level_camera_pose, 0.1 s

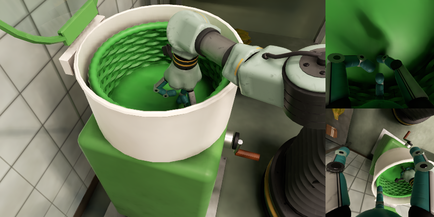R 166 286 698, 0 100 0, -32 0 -95, 142, tips 0 -82 147, 71 41 147, -71 41 147. L 22 551 476, -8 100 5, 55 0 84, 9, tips 0 0 146, 16 -9 108, -17 -10 108. Camera 1245, -4 78 63, 100 5 0
R541572424500600500468500405142t500500500i500500500m500500500 L505638369492600505555500584009t500500500i500500500m500500500

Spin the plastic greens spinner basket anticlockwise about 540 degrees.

L505633369493600504555500584013t500507504i500500501
